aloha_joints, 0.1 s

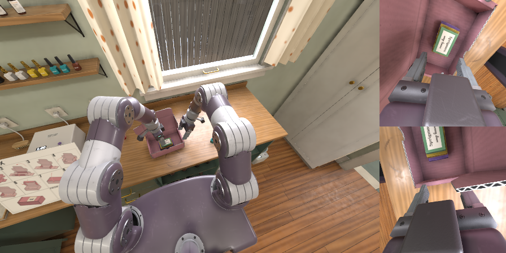R joints 3 36 41 72 37 40 -128, 476 -123 75, -3 38 -92, 100 8 0, 70. L joints -21 36 26 88 7 28 -59, 456 22 107, 3 -8 -100, -96 -28 -1, 69. Torso joints 806. Base. Camera 9 -23 812, 55 -18 -81, -31 -95 0
[-0.366, 0.623, 0.447, 1.534, 0.130, 0.483, -1.036, 0.74, 0.046, 0.637, 0.719, 1.257, 0.643, 0.690, -2.232, 0.74, 0.806, 0.000, 0.000, 0.000]

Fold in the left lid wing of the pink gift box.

[-0.302, 0.564, 0.479, 1.592, 0.252, 0.437, -1.062, 0.74, 0.037, 0.653, 0.721, 1.251, 0.633, 0.671, -2.220, 0.74, 0.805, 0.000, 0.000, 0.000]
